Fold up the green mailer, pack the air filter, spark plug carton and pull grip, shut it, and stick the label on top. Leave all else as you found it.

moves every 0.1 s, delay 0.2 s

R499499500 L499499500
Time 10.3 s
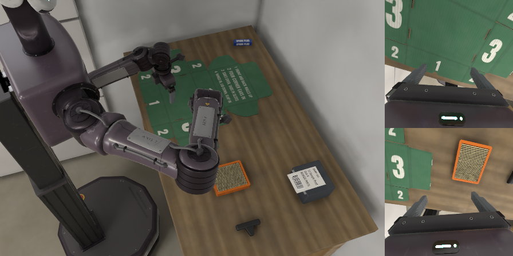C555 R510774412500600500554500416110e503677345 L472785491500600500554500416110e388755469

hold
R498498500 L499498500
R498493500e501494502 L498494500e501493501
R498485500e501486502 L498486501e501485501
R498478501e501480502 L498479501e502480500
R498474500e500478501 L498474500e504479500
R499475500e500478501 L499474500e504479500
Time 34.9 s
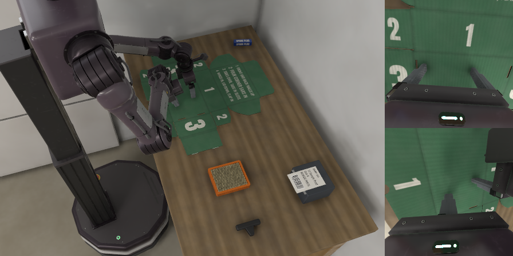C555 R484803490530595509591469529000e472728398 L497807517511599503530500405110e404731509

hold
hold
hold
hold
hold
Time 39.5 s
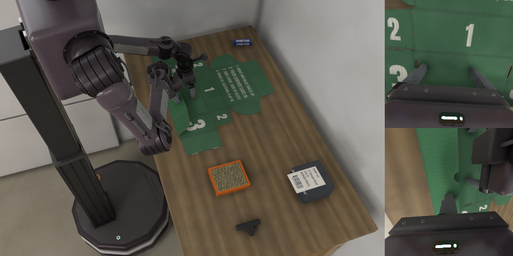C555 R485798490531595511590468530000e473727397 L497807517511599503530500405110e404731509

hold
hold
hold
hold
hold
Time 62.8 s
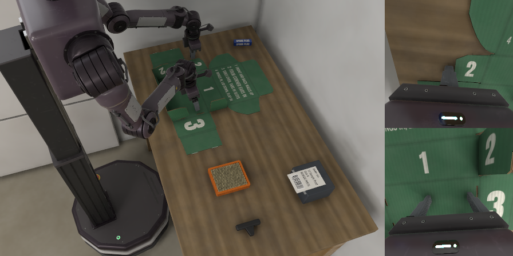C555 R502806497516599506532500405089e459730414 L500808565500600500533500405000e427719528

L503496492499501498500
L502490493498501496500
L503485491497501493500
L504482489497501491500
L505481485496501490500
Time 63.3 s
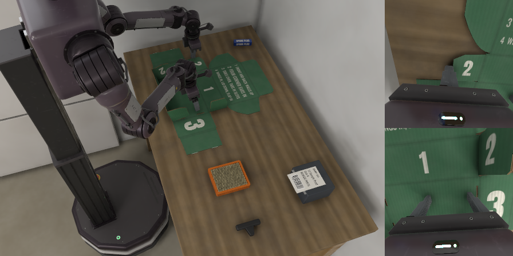C555 R502806497516599505532500405089e459730414 L501805564504600500533499405000e424722526

L507482480494501490500
L509487474496501492500
L511493468499501494500
L513500461501501497500
L513502464503500500500
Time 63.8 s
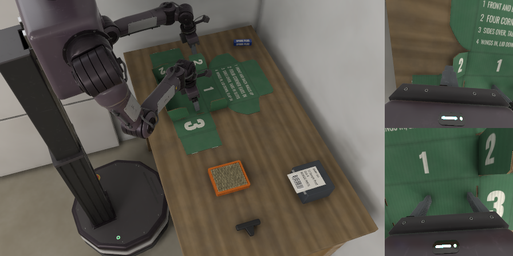C555 R502806497517598506532500405089e459730414 L503794557520598496531490406000e418727517

L512504465504499502500
L510508467503499504500
L508515473501500505500
L507519480499500506500
L505520487499500506500
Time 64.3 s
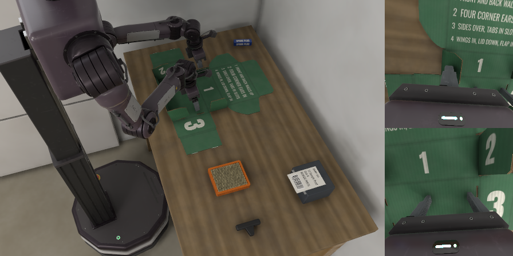C555 R502806497516599505532500405089e459730414 L509796539517598501532496405000e416729513

L503519492498500505500
L501512497499500503500
L500501500
L498486508
L497469517500500499516
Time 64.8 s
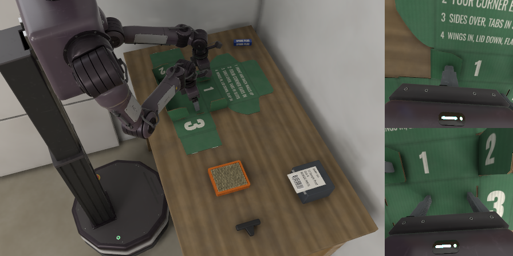C555 R502806497516599506532500405089e459730414 L512805533508600500532498405000e424725513

L499462523
L501464524501500500540
L504471522502499501500
L506479518502499502500
L504488511
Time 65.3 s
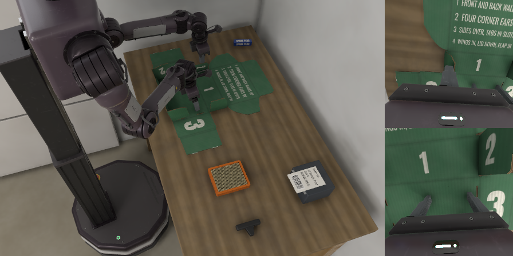C555 R502806497516599505532500405089e459730414 L511790541509600501532498405000e422726514

hold
hold
hold
hold
hold
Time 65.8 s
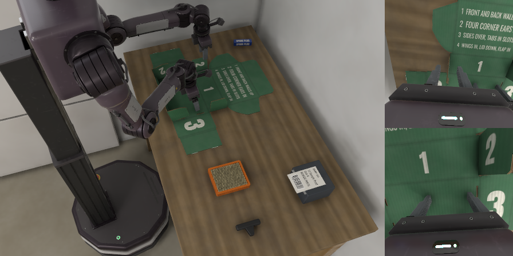C555 R502806497516599505532500405089e459730414 L513784546507600503533500406040e425725515

hold
hold
L501501502
hold
hold
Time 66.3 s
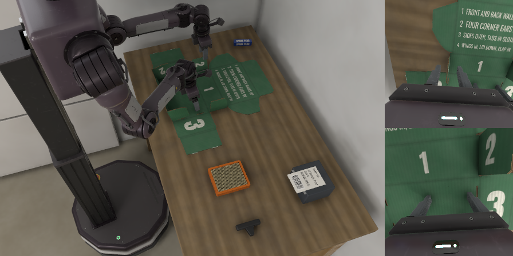C555 R502806497516599505532500405089e459730414 L513785546507600503533500406040e425725516

hold
hold
hold
hold
hold
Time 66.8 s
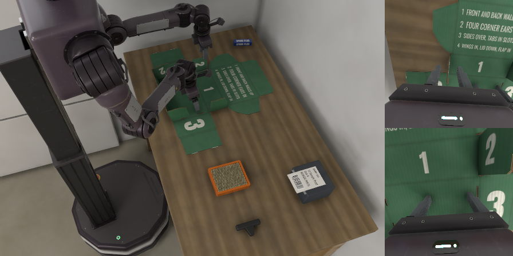C555 R502806497516599505532500405089e459730414 L513785547507600503533500406040e425724516

hold
hold
hold
hold
hold
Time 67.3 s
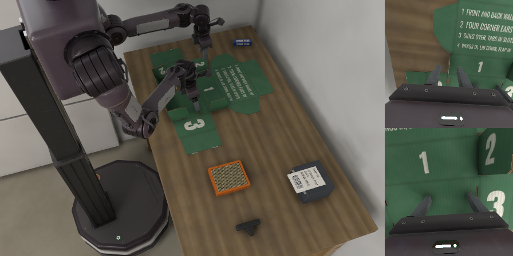C555 R502806497516599505532500405089e459730414 L513785547507600503533500406040e425724516

hold
L502511500500500501495
R499513498 L504523500499500502490
R499514498 L504527500499500502500
L504524501500500502500
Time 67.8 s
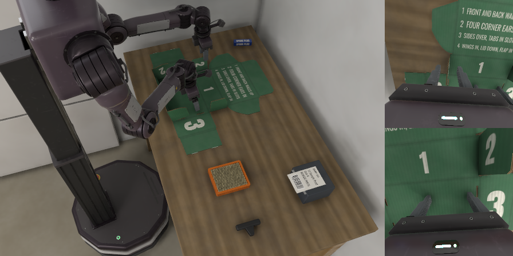C555 R502806497516599506532500405089e459730414 L513788546506600502533500406040e426724516

L502515501
hold
hold
L500500500499500500470
hold
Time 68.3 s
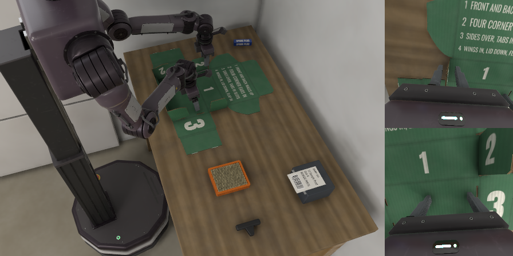C555 R502806497516599505532500405089e459730414 L515796546503600502533501406030e430721519

hold
hold
L499500501
L495496500501500498500
L491492498502500497500
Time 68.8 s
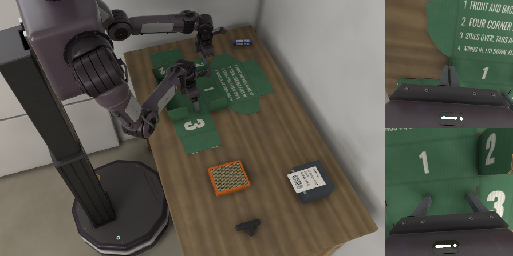C555 R502806497516599505532500405089e459730414 L515796546503600501533500405002e430721519

L486488496502500496500
L482487495501500496500
L478488493501500496500
L476490492502501496500
L475494490502501496500
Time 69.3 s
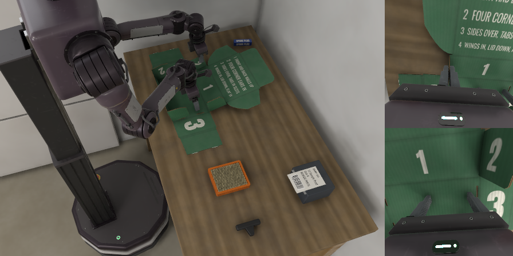C555 R502806498516599506533500406089e459730414 L509792545514599505533500406003e419727515

L474498490501501496500e467507494
L473504490501502497500e467504496
L473508490501502497500
L474514490502501497500
L475519490502501497500
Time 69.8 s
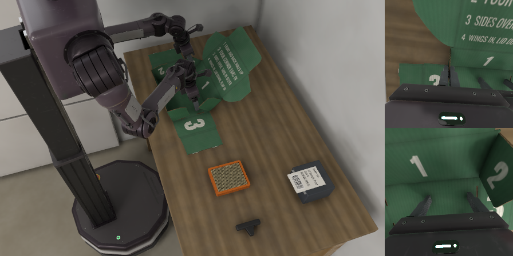C555 R502806498516599506533500406089e459730414 L497789541526596509534500406003e400732511

L476524491502501497500
R500512496500502500477 L480526492502502498500
R497496493500502499500 L488521495
R494477490501502497460 L496514498
R495460492502501496460 L499510499
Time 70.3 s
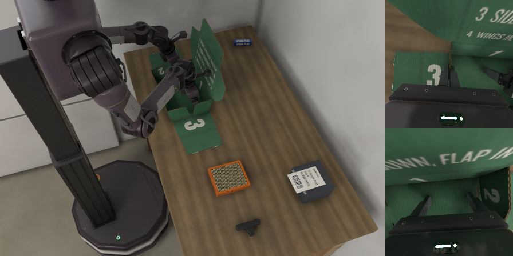C555 R502806497517598506533500406090e459730414 L486795537537592513533500406003e381730512

R493457490502500496460
R489458486501500496460
R486463481501500497460
R484473473501500498460
R483483465500500498460
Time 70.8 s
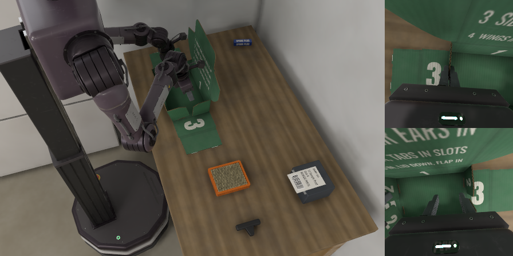C555 R497786491524597508532500405050e460731401 L486796537536592513532500405002e380730513

R482492460499500499469
R484497461
R490500476
R497500492
R500500500
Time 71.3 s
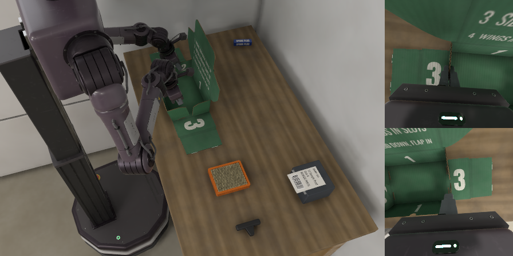C555 R489780472526596509532500405000e461729380 L486796537536593513533500405002e380730513

hold
hold
hold
hold
hold
hold
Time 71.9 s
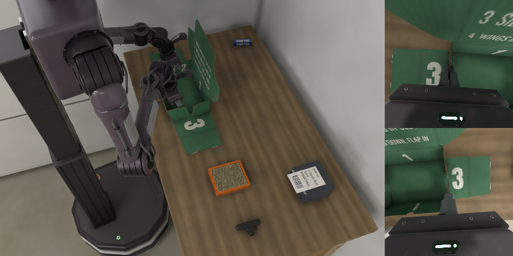C555 R488780472526596508532499405000e460728378 L486796537536593513532500405002e380730513

hold
hold
hold
hold
R501510500
R503519502
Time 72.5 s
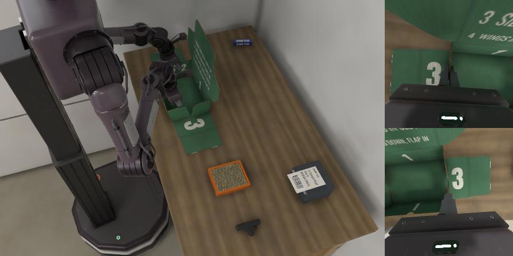C555 R488780472526596508532499405000e460728378 L486796537536593513533500405002e380730513

R507517503
R511510505
R510508505
R509508504 L499508499
R505505502
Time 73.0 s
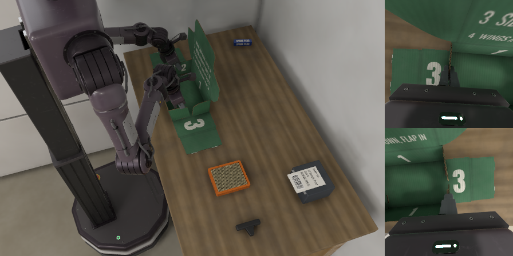C555 R492786473526596508532500405000e459729381 L486796537536593513533500405002e380730513

R502501498
R503494489500500502500
R507489480500500503500
R515496470499500504500
R522508463499500505500
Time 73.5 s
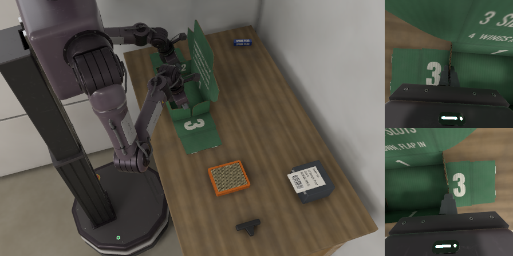C555 R494787474526596508532500405000e456730382 L486797537536593513532500405002e380730513

R525515460499500505500
R525516459498500505500
R526515459498500506500
R525516459498500506500
R523518461498500506500
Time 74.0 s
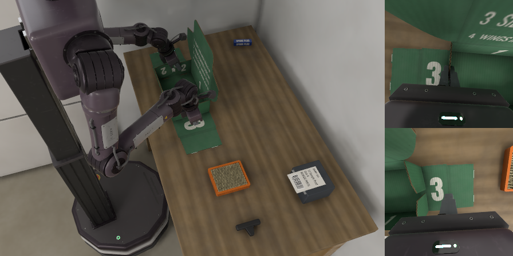C555 R506790453516598507533501405000e438730382 L486797537536593513532500405002e380730513

R520521466497500506500
R514524474496501507500
R508525482496501507500
R503516492
hold
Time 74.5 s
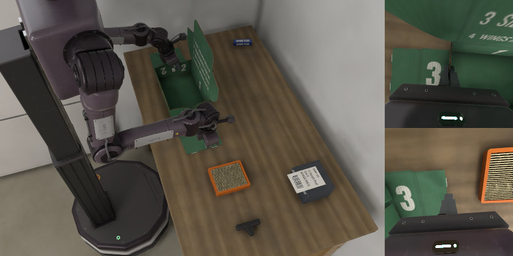C555 R517801434503600502532501405000e436732394 L486797537536593513532500405002e380730513

hold
hold
hold
hold
hold
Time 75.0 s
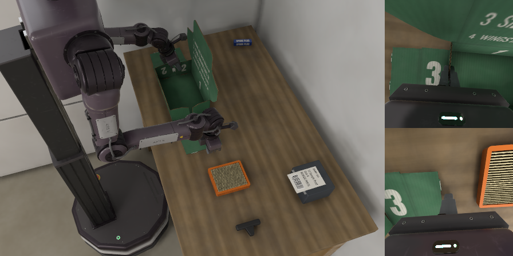C555 R518805432500600500532500405000e438732395 L486797537536593513532500405002e380730513

hold
hold
hold
hold
hold
hold
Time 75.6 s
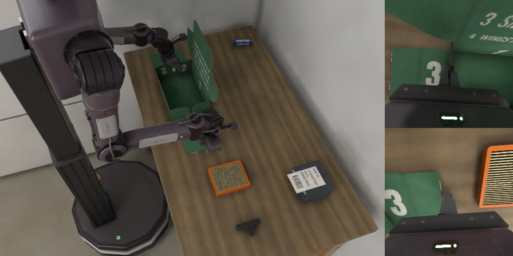C555 R518805432500600500532500405000e438732395 L486797537536593512532500405002e380730513

hold
hold
hold
hold
hold
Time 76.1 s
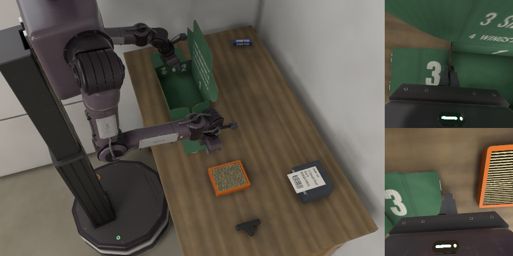C555 R518805432500600500532500405000e438732395 L486797537536593512532500405002e380730513

hold
hold
hold
hold
hold
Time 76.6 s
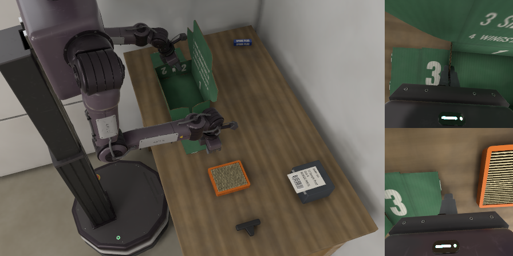C555 R518805432500600500532500405000e438732395 L486797537536593512532500405002e380730513

hold
hold
hold
hold
hold
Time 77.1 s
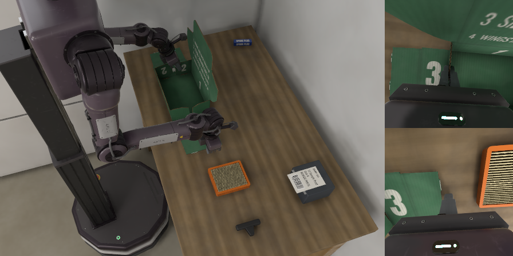C555 R518805432500600500532500405000e438732395 L486797537536593512532500405002e380730513

hold
hold
hold
hold
hold
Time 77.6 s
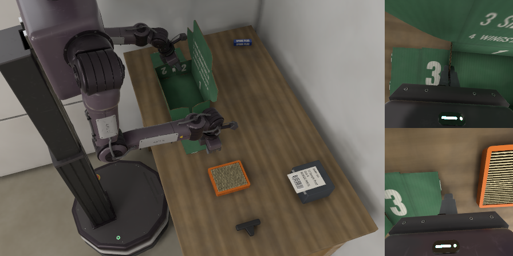C555 R518805432500600500532500405000e438732395 L486797537536593512532500405002e380730513

hold
hold
hold
hold
hold
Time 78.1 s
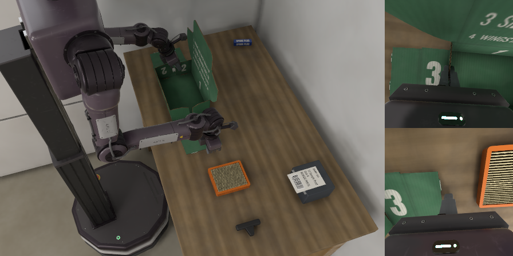C555 R518805432500600500532500405000e438732395 L486797537536593512532500405002e380730513

hold
hold
hold
R499506501
R498511502499500500500
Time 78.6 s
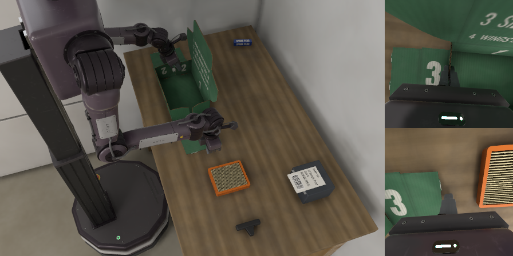C555 R518805432500600500532500405000e438732395 L486797537536593512532500405002e380730513

R498508504
R498502506
R497502508
R497501509501500500500
R497495508503499499500 L499505499
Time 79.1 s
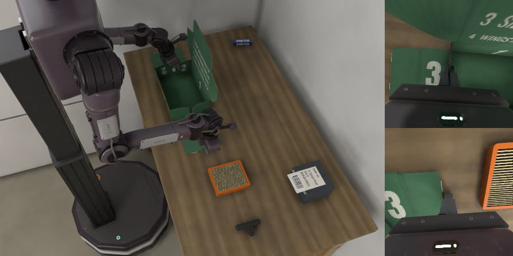C555 R517808433500600499532499405000e440732394 L486797537536593513533500405002e381730513

R497489505505499497500
R498482506508499496500
R497478508510499495500
R496477511511499495500
R494479514510499495500
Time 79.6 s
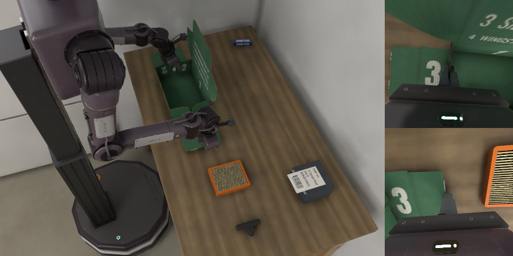C555 R517802436504600507533505406000e435732395 L487797537535593513533500406002e381730513

R493482519508499494500 L498504497499501501500
R492486523507499494500
R491489528504499494500e495499483
R489491531501500494510e507501468
R490484528499501493509e515501462
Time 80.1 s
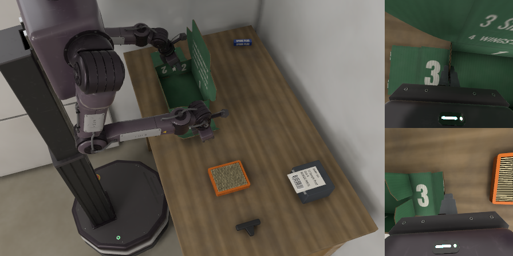C555 R514792444515596522535515407000e423729400 L486797538536593513534500406002e380730513

R492477524498501493532
R492474523498501493500
R491476524498501493540
R490482526497501496540
R490489527496501498540
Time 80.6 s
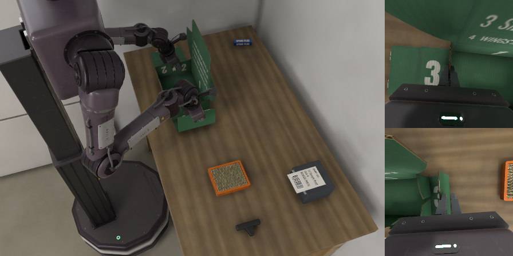C555 R509782459528594518534507406011e434730380 L486797538535593513534500406002e380730513

R489497528496501499540
R489504528497501499540
R490510527498501499500
R491515523
R494519513
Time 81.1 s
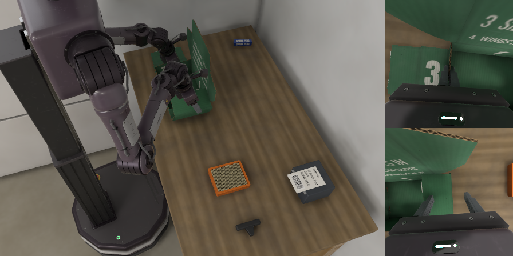C555 R504779473533594511532500405084e460729380 L486797538536593513534500406002e380730513

R497521504501499501493
R499523499
R499523498500500500470
R499521499
R499520500499500500460
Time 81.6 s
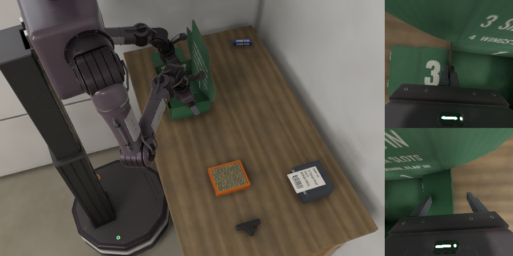C555 R502790479533594511532500405088e460730387 L486797538536593513533500406002e380730513

R499519499499499500469
R500517499500499500476
R500517498
R500516497499500500484
R501510496
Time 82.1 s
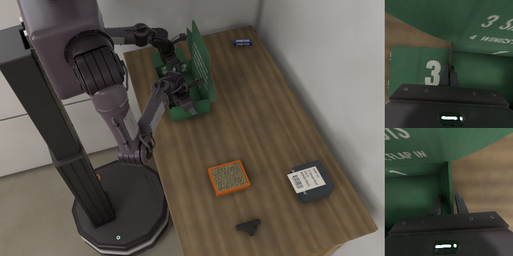C555 R502799480533594511533500405031e458731389 L486797537536593512533500405002e380730513

R501504496499500500481
R501502496
hold
R501500498
R501499497
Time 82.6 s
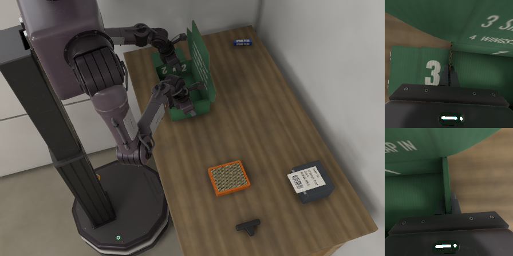C555 R502803478533594511532500405009e458731389 L486797537536593512533500406002e380730513

R501498497
hold
R500498497
R500498497
hold
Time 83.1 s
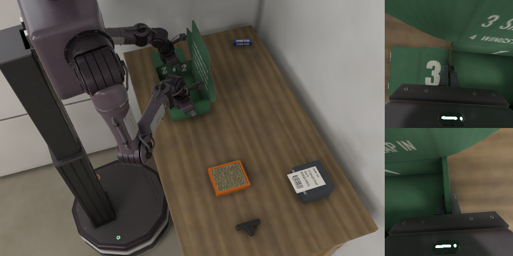C555 R502803478533594510532499405009e458731389 L486797537536593512532500405002e380730512

hold
hold
R500502498500500501507
R500505498
R499508498
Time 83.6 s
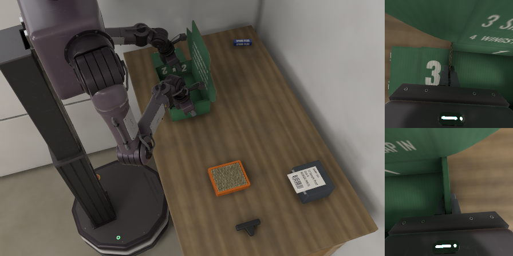C555 R502803478533594510532499405009e458731389 L486797537536593512532500405002e380730512

R499512498
R499513497
R499516497500499500500
R500518497
R500520497
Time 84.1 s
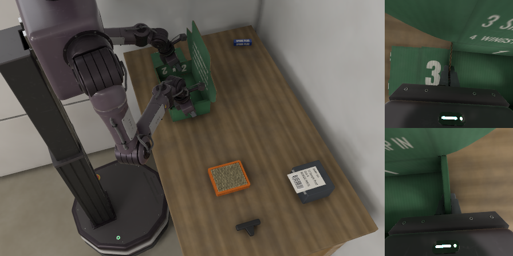C555 R502804478532594510531500405009e457731390 L486797537536593512532500405002e381730513

R500519498
hold
hold
hold
hold
